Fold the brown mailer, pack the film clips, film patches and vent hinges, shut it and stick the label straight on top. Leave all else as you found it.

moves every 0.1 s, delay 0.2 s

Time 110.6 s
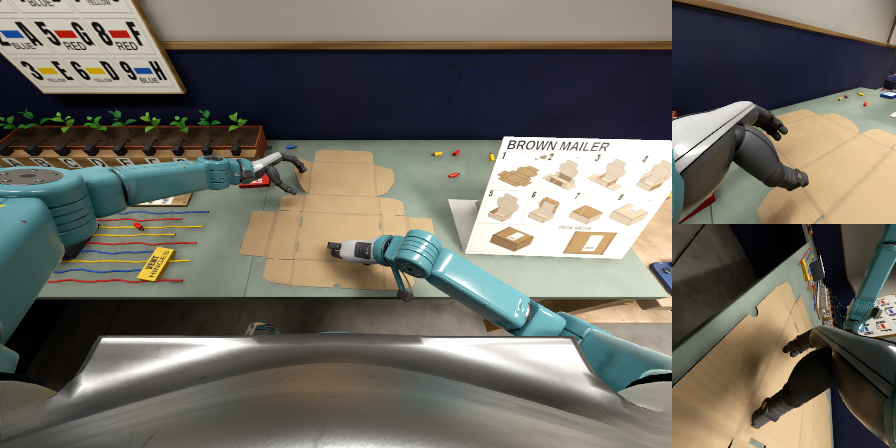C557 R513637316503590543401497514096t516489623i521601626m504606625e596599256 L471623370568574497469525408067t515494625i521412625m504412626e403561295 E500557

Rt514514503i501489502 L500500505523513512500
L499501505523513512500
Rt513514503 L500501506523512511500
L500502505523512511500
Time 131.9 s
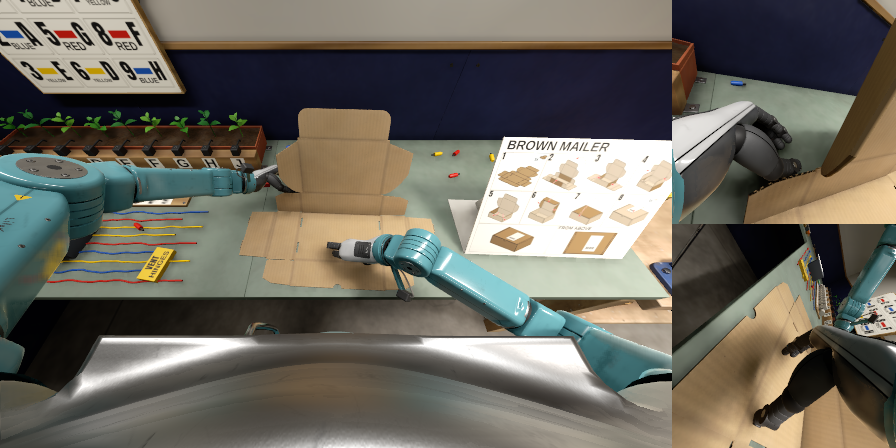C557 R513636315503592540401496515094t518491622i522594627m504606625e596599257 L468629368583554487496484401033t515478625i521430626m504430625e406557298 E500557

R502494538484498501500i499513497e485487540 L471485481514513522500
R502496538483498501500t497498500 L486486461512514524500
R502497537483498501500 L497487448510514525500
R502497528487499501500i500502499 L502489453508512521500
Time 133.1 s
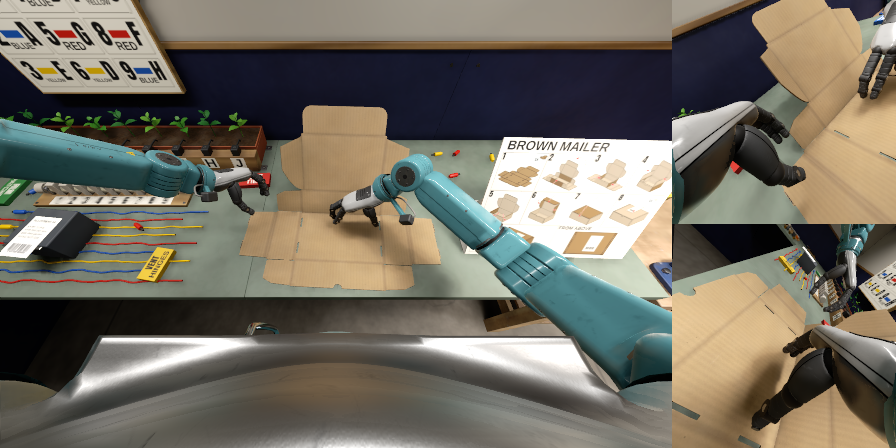C557 R514632338501600505401500513096t515487623i521601626m504606625e585590282 L448620346529595493461505408052t515487625i521420626m504420626e389526289 E500557

L503492488502504506500
L503497487502503506500
L507492474504506511500e492499490
L512484458506510519500e486501484
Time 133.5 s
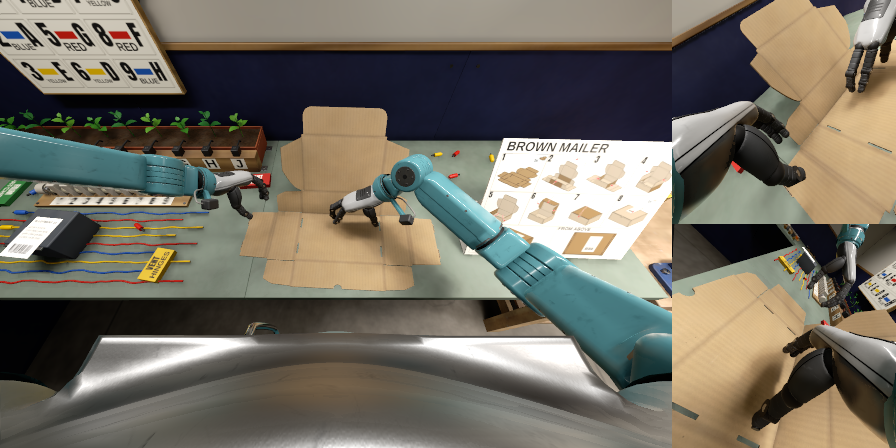C557 R514631338501600505401500513096t515487623i521601626m504606625e585590282 L448619341521598494457504410052t515487625i521420626m504420626e386525286 E500557

L510486464505509516500e491503489
L504493484503505508500e495501495
Le500502500
hold
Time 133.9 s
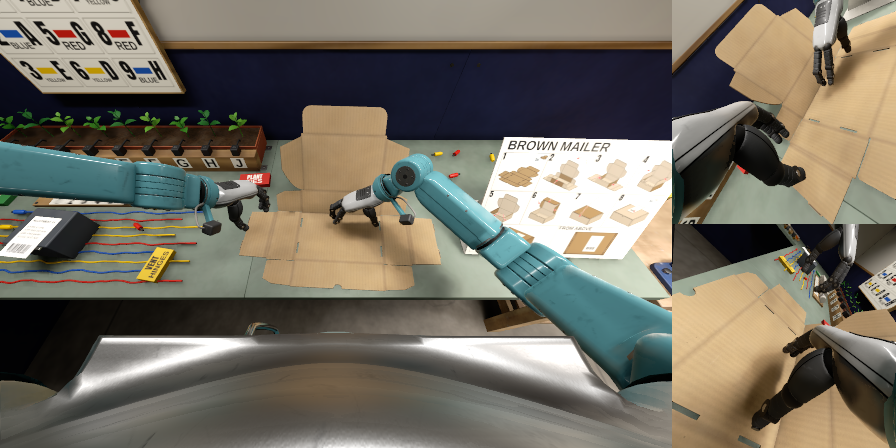C557 R514631337501600505401500513096t515487623i521601626m504606625e585589282 L451613328502600500448501415052t515487625i521420626m504420626e382525281 E500557

hold
hold
L502501500500501501500
L505503501500502502500e503503505
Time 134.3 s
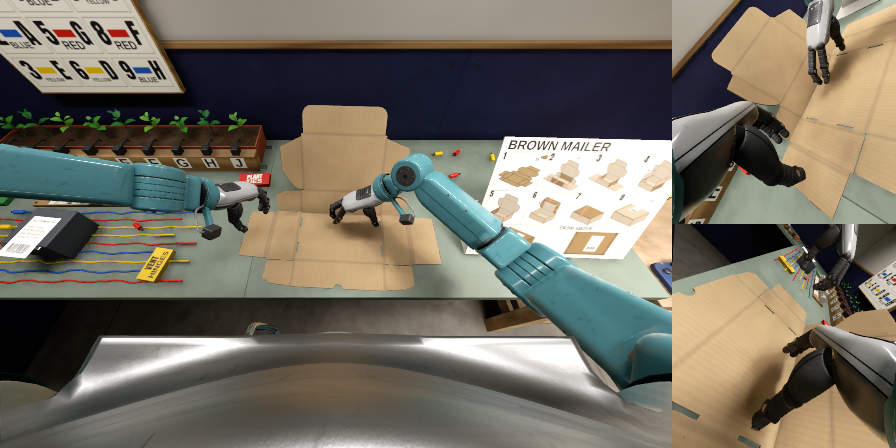C557 R514630337501600505401500513096t515487623i521601626m504606625e585589282 L451613328500600500446500416052t515487625i521420626m504420626e382525281 E500557

L507505502500504503500e505509507
L510507501500505505500e505512509
L513508500500507506500e508517510
L517509499499508506500e510521512
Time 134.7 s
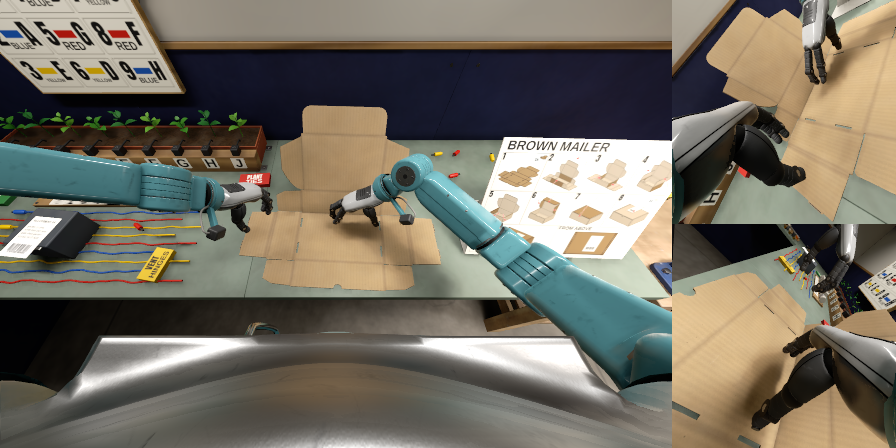C557 R514631337501600505401500513096t515487623i521601626m504606625e585589282 L453614328496600500443498418052t515487625i521420626m504420626e384528284 E500557

L519511498499509507500e512524513
L522512495498510507500e512528512
L524512492496512506500e513532510
L525513488495512506500e514536508
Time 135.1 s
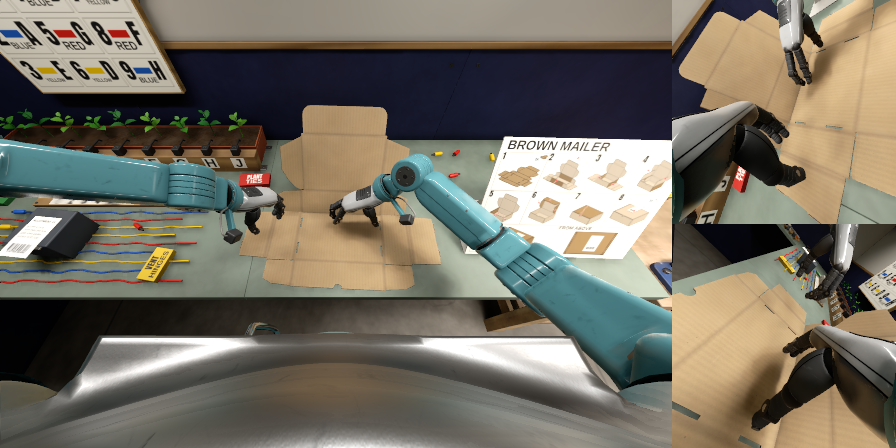C557 R514631337501600505401500513096t515487623i521601626m504606625e585589282 L460618327486599500434490425052t515487625i521420626m504420626e389538289 E500557

L526512485494513505500e515540505
L526511482492514504500e516542502
L524510479490514502500e516544497
L522509477488514500500e516545493
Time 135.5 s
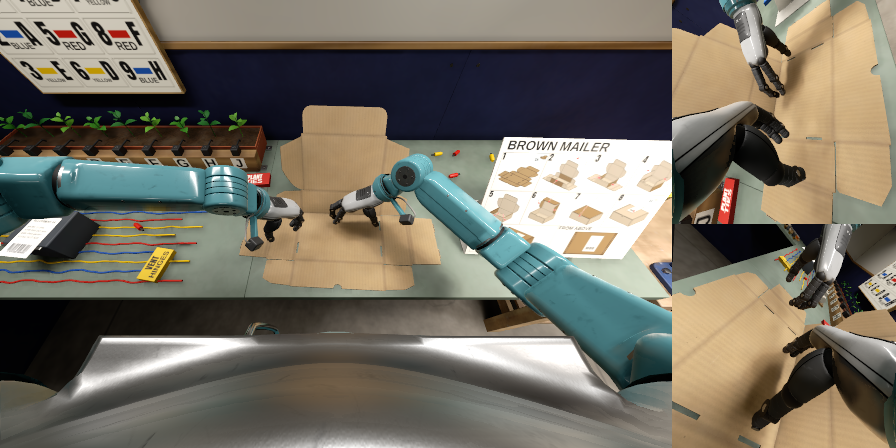C557 R514631337501600505401500513096t515487623i521601626m504606625e585589282 L469623323478597496424480438052t515487625i521420626m504420626e394550291 E500557

L519508475487514499500e517545489
L516506473486515497500e517544484
L513504473486514495500e516541480
L509504473486514493500e515539477
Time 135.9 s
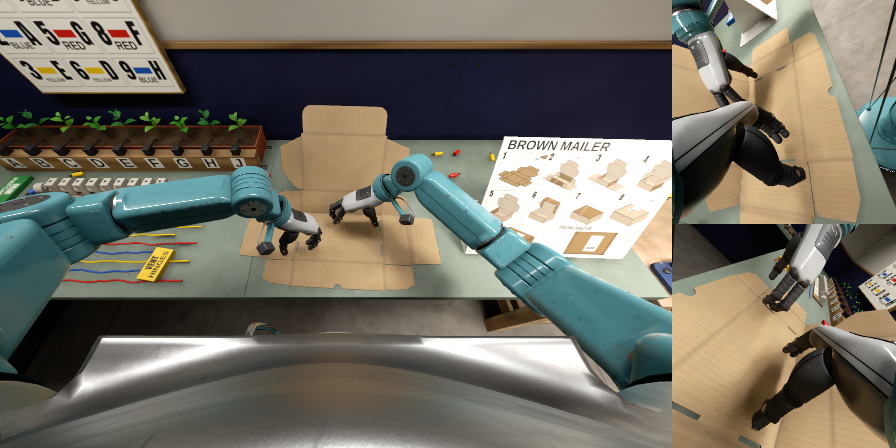C557 R514631337501600505401500513096t515487623i521601626m504606625e585589282 L479627311475595482412470462052t515487625i521420626m504420626e403573287 E500557

L505504474486513492500e514536475
L502503475486512491500e513532474
L500503477487510490500e511528474
L498503479489508490500e510524475
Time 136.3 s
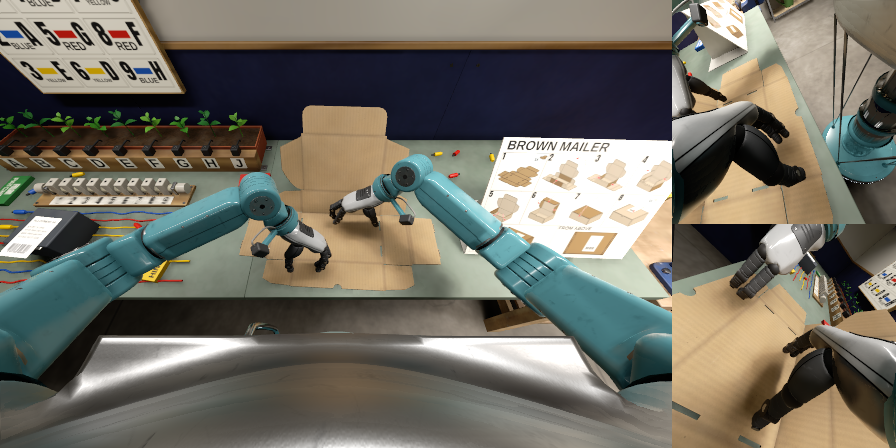C557 R514631337501600505401500513096t515487623i521601626m504606625e585589282 L483628301479593469405474484052t515487625i521420626m504420626e407585279 E500557

L497503482491507491500e509519477
L496502484492506491500e508515480
L497502487493505493500e506511484
L497501491495503495500e505508488
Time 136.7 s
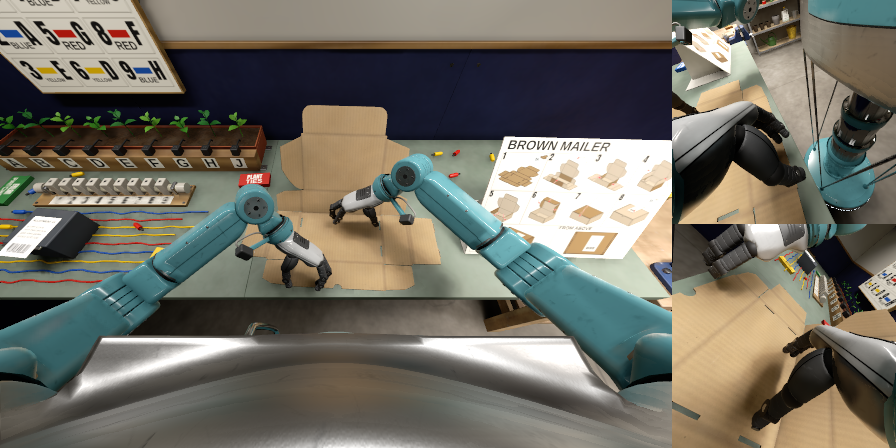C557 R514631337501600505401500513096t515487623i521601626m504606625e585589282 L482629290489589455401489501052t515487625i521420626m504420626e412597267 E500557

L498500495498502497500e503505492
L499501498
L500501499
L500500500499500500500
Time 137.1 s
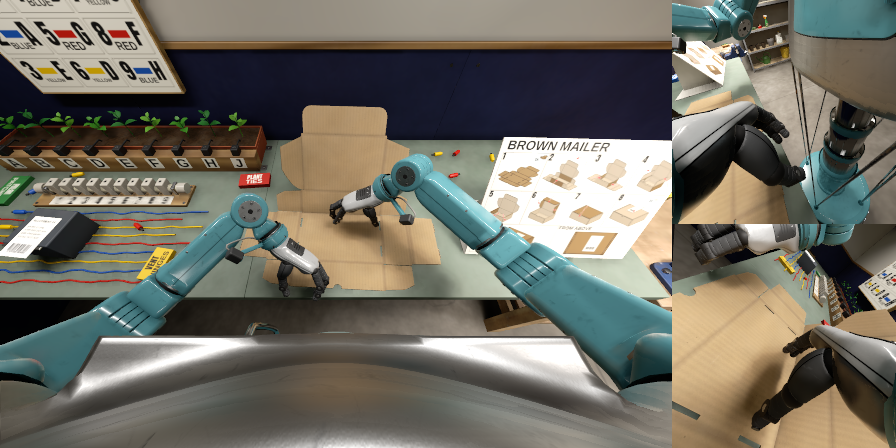C557 R514631337501600505401500513096t515487623i521601626m504606625e585589282 L481630287494587451400496506052t515487625i521420626m504420626e414599263 E500557

hold
hold
R501506500 L501506503498500500500
R502515499 L502513506494500500500
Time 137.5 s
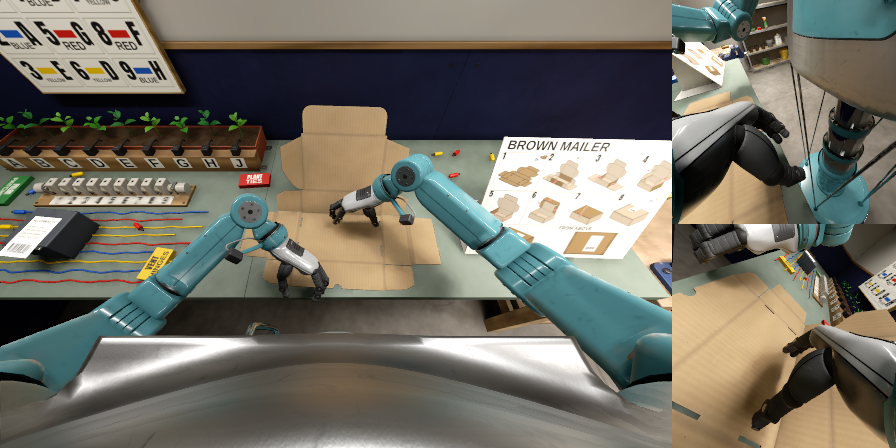C557 R514631337501600505401500513096t515487623i521601626m504606625e585589282 L481630287494586450400496506052t515487625i521420626m504420626e414599263 E500557

R502518499 L502515507494500500500
R501516499 L501512505
R500513499 L500507504505500500500
R500513499 L500503503514500500500
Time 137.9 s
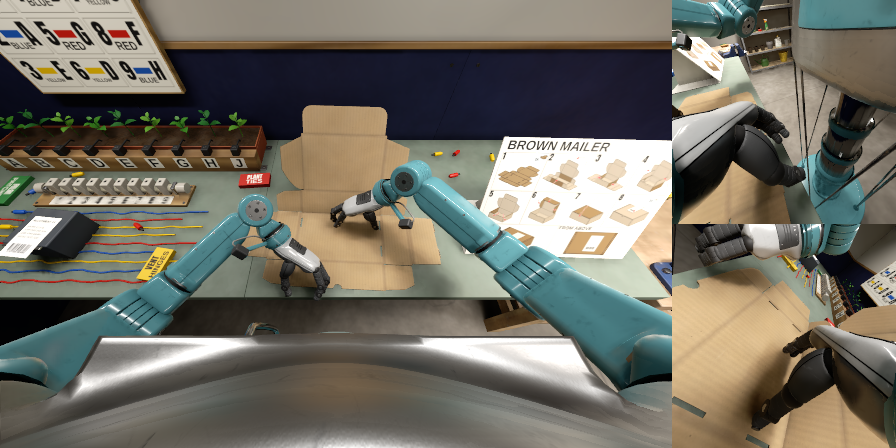C557 R515636337501600505401500513096t515487623i521601626m504606625e585591280 L482634289494583444400497506052t515487625i521420626m504420626e417600265 E500557

R500514499i500506498 L499502502520500500500
Ri500507498 L499502501523500499500
R501513499m500502501 L499503501525500499500
Rt500502501 L499503500525500499500m499499500
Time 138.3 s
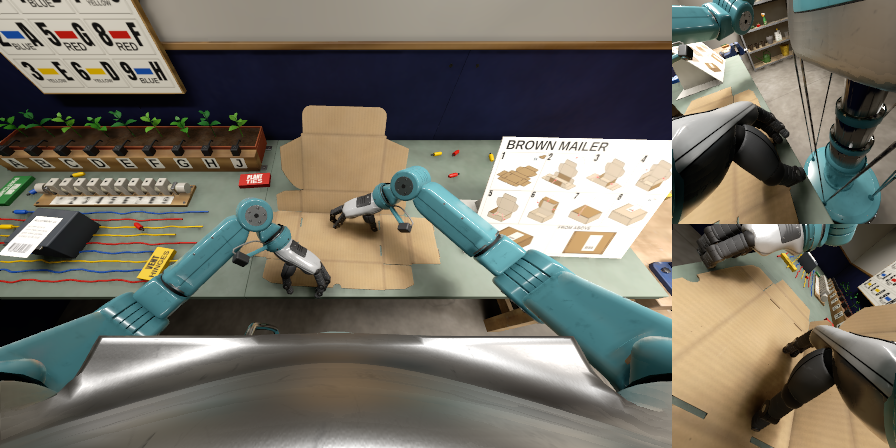C557 R514637338498600507401497513096t515486623i521603625m504605624e584592281 L482636291494593463400496506052t515487625i521420626m505420625e412600261 E500557

Rt500503501i500499500m499503502 L499502499525499499500
L499502499525499499500
Rt500503501m499504502 L499501500526500498500m498498501
Rt500503501 L499501501526501498500
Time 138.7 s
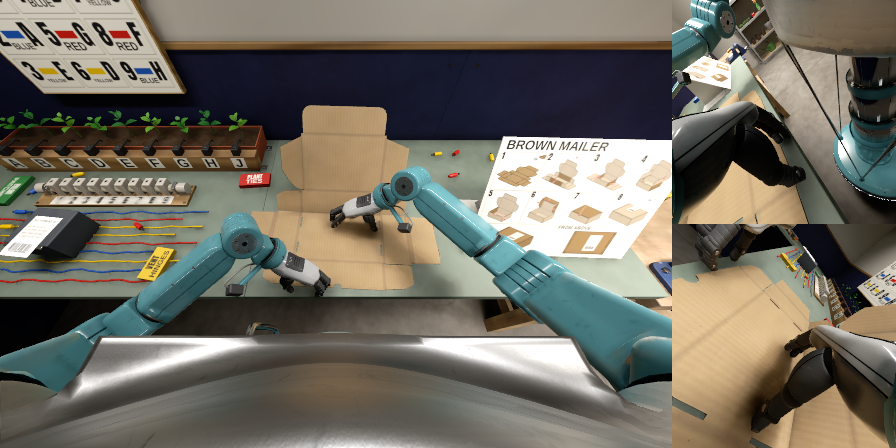C557 R514637338498600507401497513096t515486623i521607624m505605625e585592281 L482637291496600498400496504052t515487625i521420626m505420625e405600251 E500557

Rt500503501m499504501 L498501502525503496500
Rt500503501 L497501505524506495500e484492472
Rm500504501 L497502506522509494500
Rt501503501 L497502506520512493500
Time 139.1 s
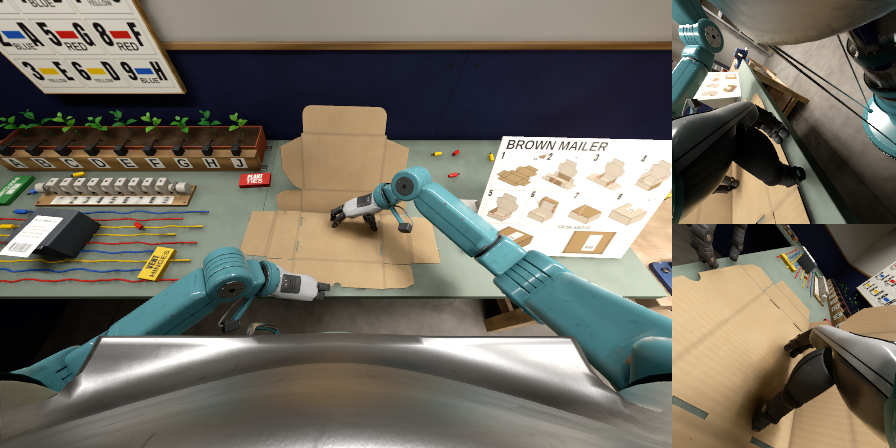C557 R514637338498600507401497513096t515487623i521606624m503606625e585592281 L482636291501594533400499507052t515487625i521420625m505421625e398597239 E500557

Rm500504501 L497501505516517494500m501500500
L497500507512521496500m501501500
Rm501504500 L498499510508518495500
L500498510505512493500t494499500
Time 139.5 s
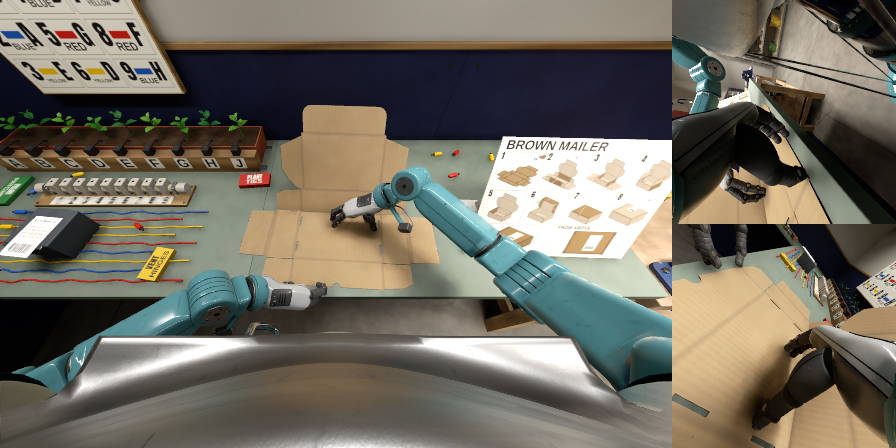C557 R514637338498600507401497513096t515488623i521606624m503606626e585592281 L482636293518582555404503528053t519487625i521420626m504419626e389589240 E500557

L501492505503503489500
L500486504503495487500
L500485506502489486500
L500485509502487485500t501500500
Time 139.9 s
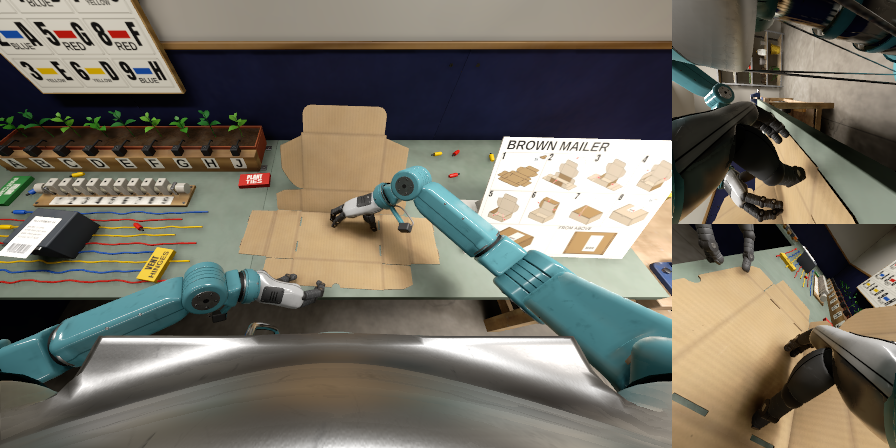C557 R514637338498600507401497513096t515488623i521606624m504607625e585591280 L482633295534574558409511539052t515487625i521420626m504419626e384584242 E500557

Rm501504500 L500485509501486484500
L499486510501486485500
Rt501502500 L500491508501490490500
hold
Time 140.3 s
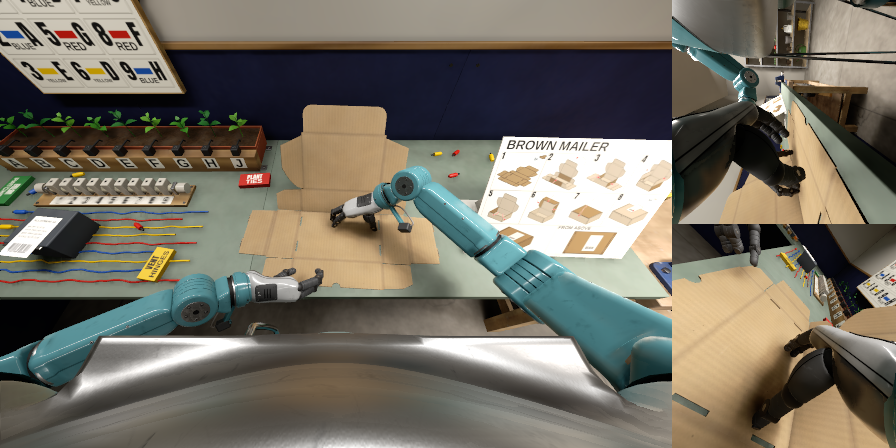C557 R514637338498600507401497513096t515488623i521606624m504607625e585591280 L482626299537565567407531522052t515487625i521420626m504419626e384584235 E500557

L499500502500499499500
Rt501502501m501503501 L499500501
hold
hold
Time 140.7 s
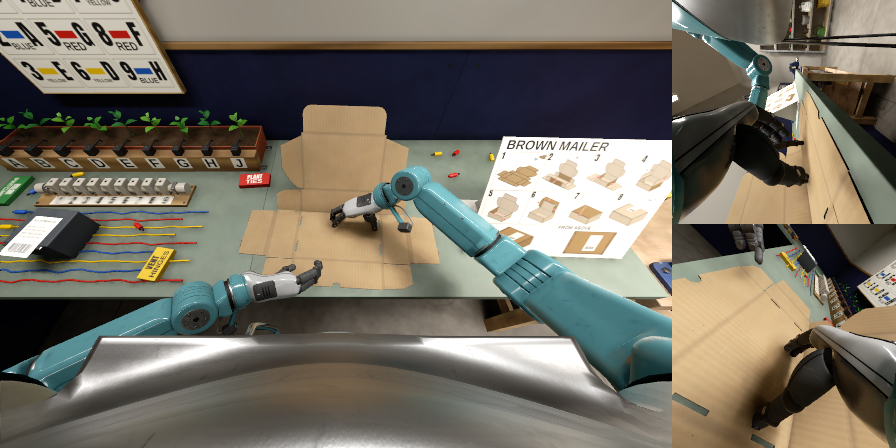C557 R514637338498600507401497513096t515488623i521606624m504607625e585591280 L482624300537562570408536516052t515487625i521420626m504419626e384585234 E500557

hold
hold
Rt500502500
hold
hold
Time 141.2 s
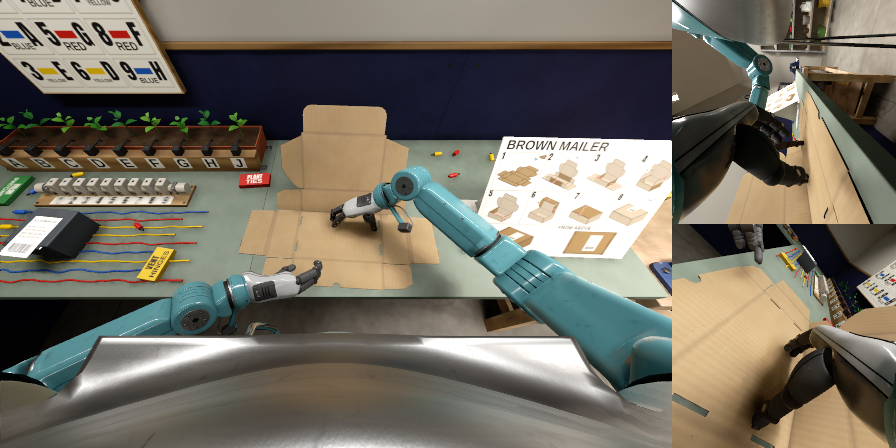C557 R514637338498600507401497513096t515488623i521606624m504606625e585591280 L482624300537562570408536516052t515487625i521420626m504419626e384585234 E500557

hold
Rt500503501
Rt501504501
hold
Rt501505501
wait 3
Rm501502501
hold
hold
Rt500504500m501501501
hold
hold
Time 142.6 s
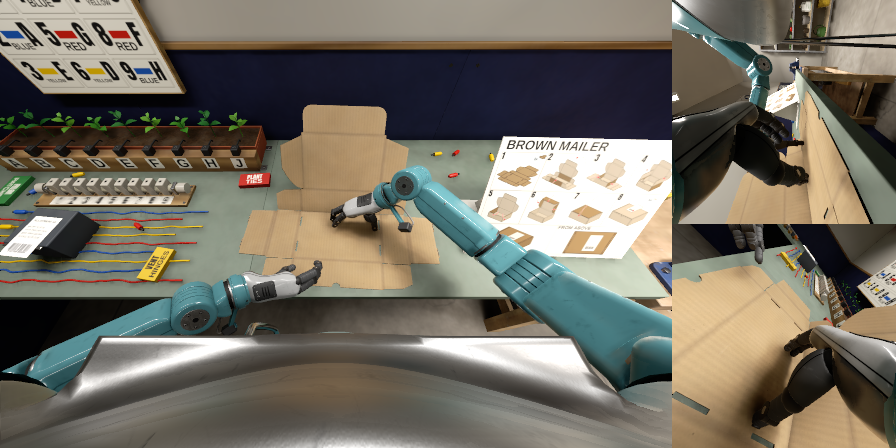C557 R515637338498600507401498513096t516489623i521606624m504608625e585591280 L482624300537562570408536516052t515487625i521420626m504419626e384585234 E500557

Rt500505501
Rm501500501
R501510497498501497500 L496499504499499500500
R506495496497505497500 L481491514496495499500
R513481495497511497500 L469485523492490498500
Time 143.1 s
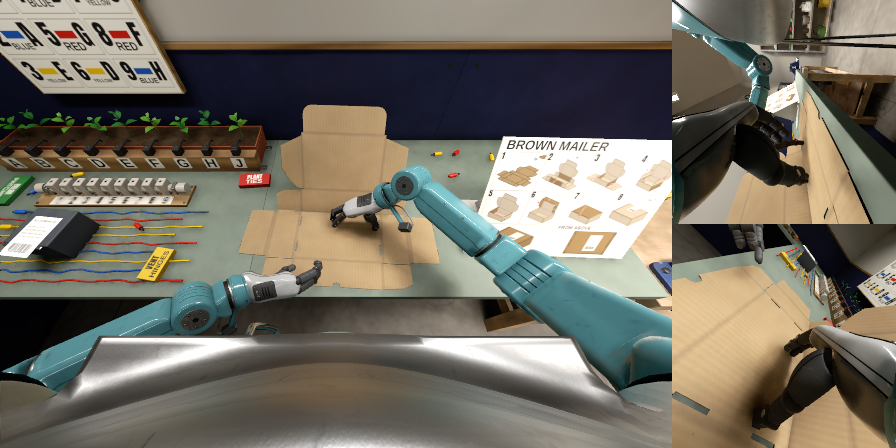C557 R515637338499600507401498513096t515488622i521606624m504608625e585591280 L482624300537562570408536516052t515487625i521420626m504419626e384585233 E500557

R520479496497518498500t501499501m500498501 L472489526488484498500
R526488494497523499500t500496500m499498499 L481498525484478498500
R529495494497526499500t500496499 L483503526483475498500
R529496495497526499500 L482504527482474498500
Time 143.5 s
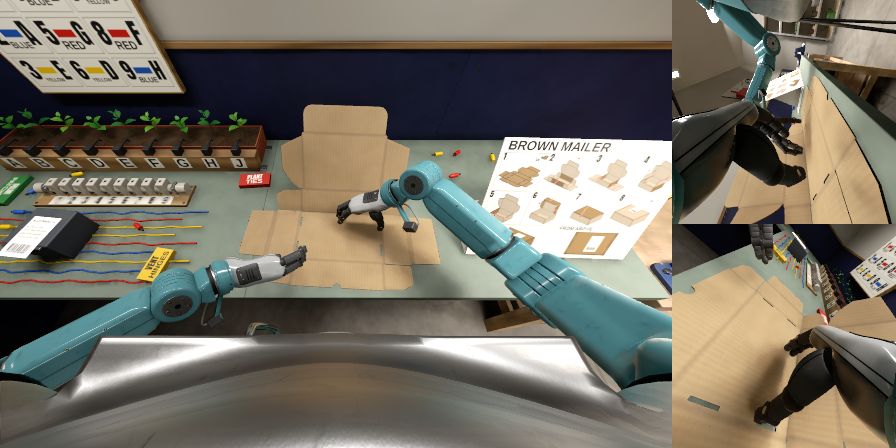C557 R521631336502600503406501533096t515491624i521606624m505607626e593591275 L472620308527570566408540495052t515487625i521420626m504419626e388588226 E500557

R528496496497526499500t500498500 L483505528482475498500e553535495
R528496495497526499500 L484505528482475498500e551531507
R529497494497526499500 L485504528482475498500
R529497495497525499500 L484504528482475497500
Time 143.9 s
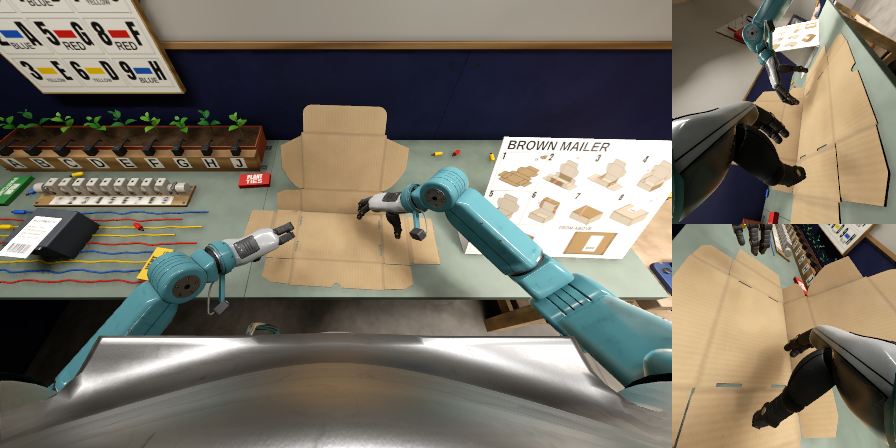C557 R534629333503600498425504566096t515488623i521606624m504606625e600593267 L464622319508585552419536454052t515487625i521420626m504419626e408602224 E500557

R529496496497525499500 L484504528483475497500
R529496495497526498500 L484504528483476498500
R528497494497526498500 L484504528482476498500
R529497495497526499500 L484504528482476498500e513498546
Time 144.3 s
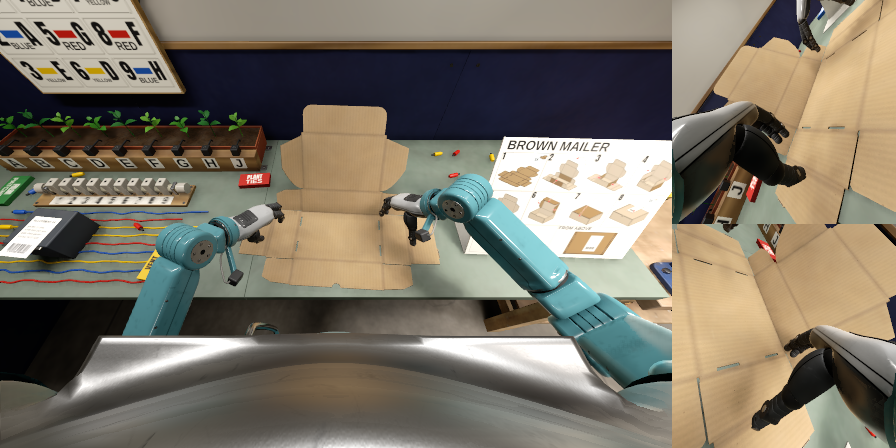C557 R546628331503600492455508589096t515487623i521606624m504606625e603593260 L456624330498596529444522420052t515487625i521420626m504419626e423608237 E500557

R529497497497525499500 L484504528483476498500e499491548
R527500502498524499500 L482506529483477498500e497488546
R520511517498518499500 L484514529485479498500e501488541
R513519528499510499500 L488520527488483498500e499488533
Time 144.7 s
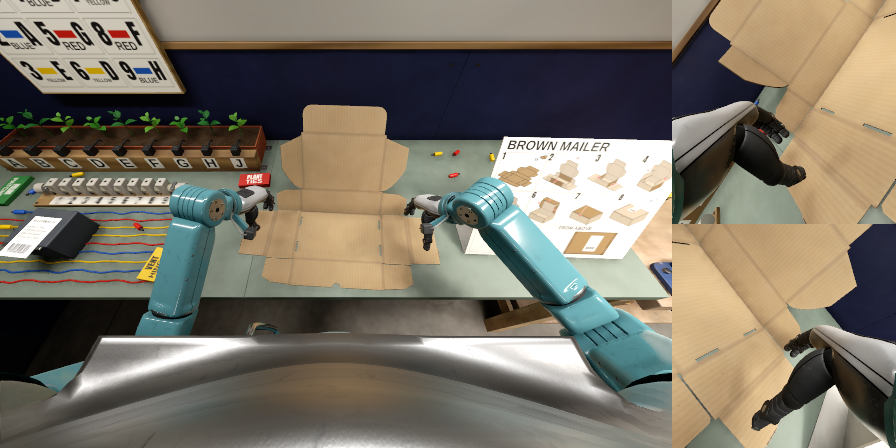C557 R558626329500599487491512599096t515487623i521606624m504606625e605594256 L449626341496600501476500403052t515487625i521420626m504419626e425606256 E500557

R506514521499504499500 L493515516493490499500e498492518
R502505508 L497505505
hold
hold
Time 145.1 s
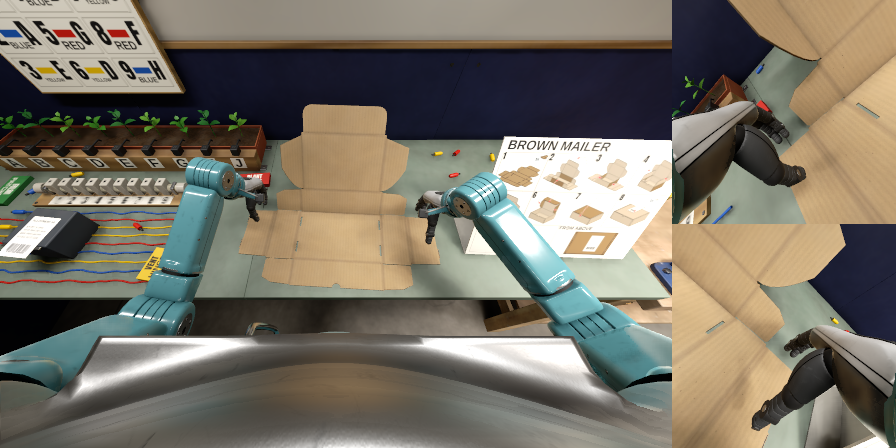C557 R563631337499599485505515599096t515487623i521606624m504606625e601595259 L444632349500599485496485401052t515487625i521420626m504419626e425602265 E500557

hold
hold
R499500500
hold
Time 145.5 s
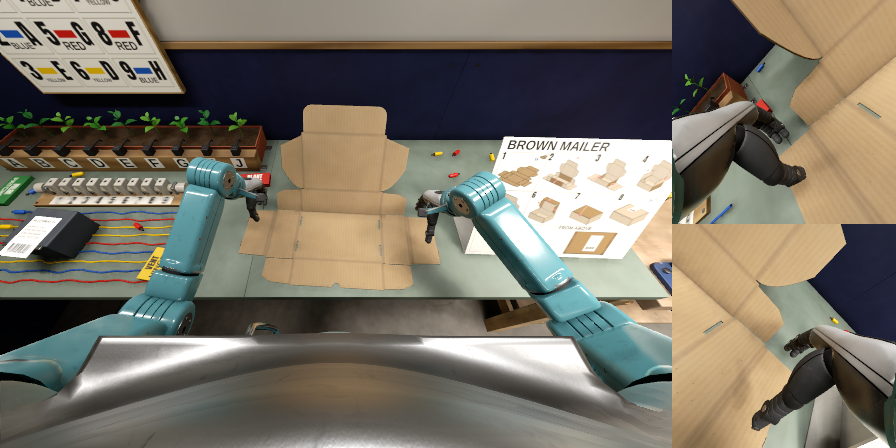C557 R563631337499599486505514599096t515487623i521606624m504606625e601595260 L445632349500599486496486401052t515487625i521420626m504419626e425602265 E500557

hold
hold
R500501500
hold
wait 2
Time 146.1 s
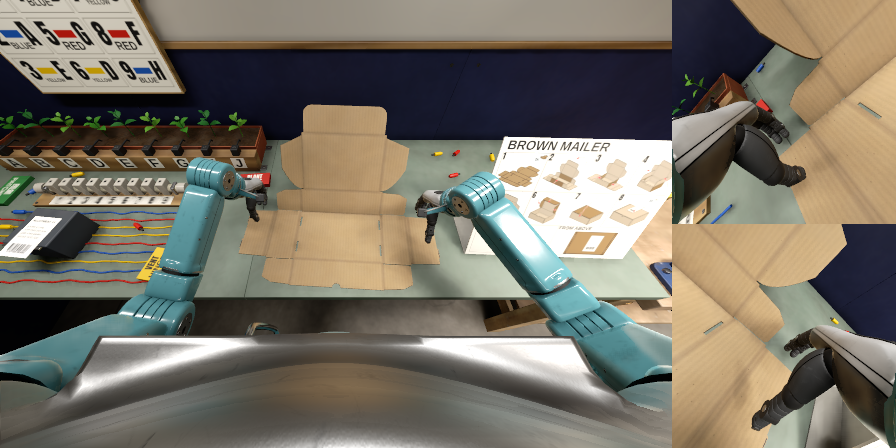C557 R563632337499599486505514599096t515487623i521606624m504606625e601595260 L444632349500599486496486401052t515487625i521420626m504419626e425602265 E500557

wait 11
R501506499 L501506500
R501511498 L501511498
R501509497 L501509494
R500503496500499500500 L500504491500499500500
R500500496500498500500 L500501489500498500500
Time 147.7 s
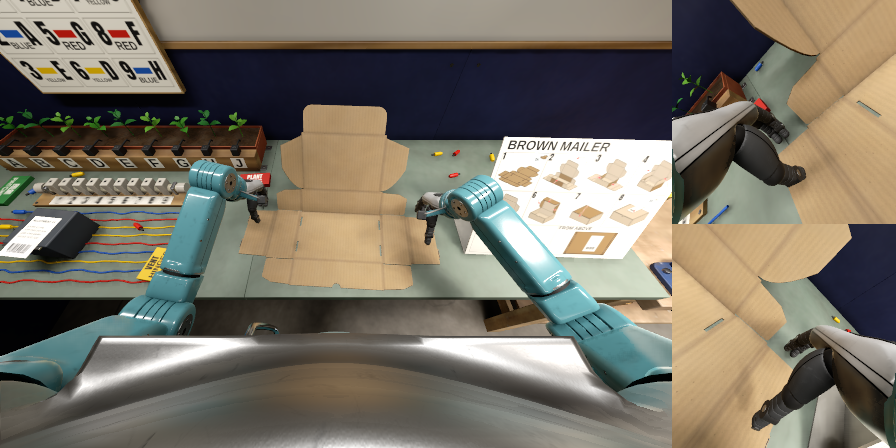C557 R563634337499599486505514599096t515487623i521606624m504606625e601595258 L445635348500599486496486401052t515487625i521420626m504419626e425603264 E500557

R500500496500498500500 L500500489500498500500
R501500497500498500500 L500500489500498500500
R501500497500498500500 L500500489
R501500496 L500501489500498500500
